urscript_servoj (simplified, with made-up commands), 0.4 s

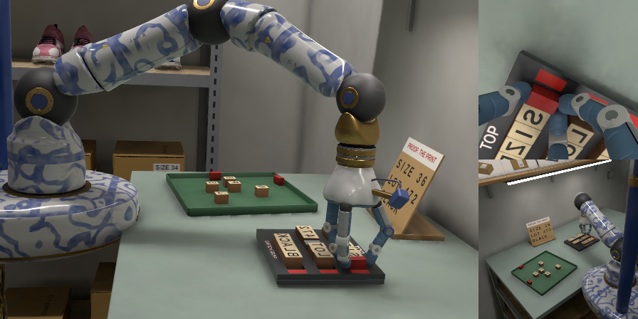R joints 3 58 -45 74 39 64 131, 563 -274 37, -1 -4 -100, -100 3 1, 19, tips 0 -36 146, 7 4 147, -7 4 147. Torso joints 536. Base. Camera 259 -1115 372, 14 97 -21, 99 -14 5
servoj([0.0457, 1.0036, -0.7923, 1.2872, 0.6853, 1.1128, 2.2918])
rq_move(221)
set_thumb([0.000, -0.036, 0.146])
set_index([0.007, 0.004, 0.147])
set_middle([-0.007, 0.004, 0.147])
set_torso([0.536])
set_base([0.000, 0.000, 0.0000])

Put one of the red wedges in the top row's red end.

servoj([0.0510, 1.0121, -0.7938, 1.2667, 0.6774, 1.1375, 2.3007])
rq_move(225)
set_thumb([0.000, -0.035, 0.147])
set_index([0.006, 0.005, 0.146])
set_middle([-0.007, 0.005, 0.147])
